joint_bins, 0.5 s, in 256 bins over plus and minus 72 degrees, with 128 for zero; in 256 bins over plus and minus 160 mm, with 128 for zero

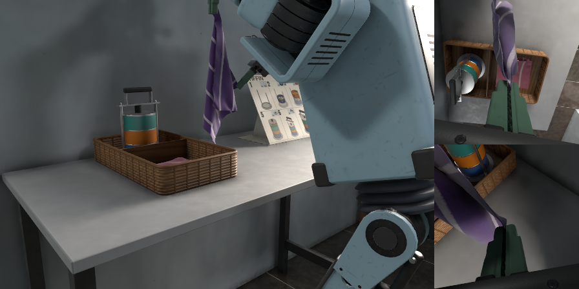R joints 124 45 -108 120 72 -41 33, 498 -80 237, 44 52 -74, 78 -62 3, 2. L joints 146 14 -97 73 123 -105 -37, 470 67 467, 1 5 -100, -99 14 0, 2. Torso joints 469. Base. Camera -365 800 304, 73 -65 -22, -67 -74 0

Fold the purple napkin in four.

147 130 132 126 182 82 77 0 131 138 124 162 130 136 151 0 128 128 128 128
